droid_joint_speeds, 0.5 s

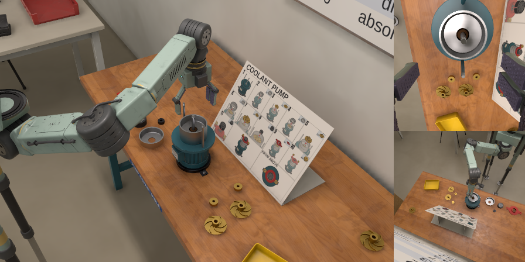R joints 53 112 -79 85 -68 103 -61, 749 -63 1020, 0 0 -100, 99 13 0, 102. Torso joints 614. Base. Camera 390 -959 1809, 28 68 -68, 93 -38 0

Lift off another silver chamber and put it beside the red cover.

[-0.03, -0.14, -0.13, 0.18, -0.11, -0.18, 0.14, 0.15, 0.000, 0.000, 0.000, 0.000]
